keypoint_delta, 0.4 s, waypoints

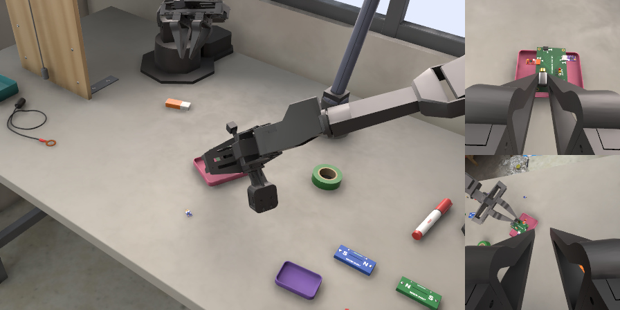R -67 469 901, -10 76 -64, -88 24 42, 20. L 22 621 741, -30 74 61, 89 -1 45, 11. Camera 669, 3 63 77, 100 -6 0

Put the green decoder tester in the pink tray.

R500500500496501502504499498 L502518502494501497502501501
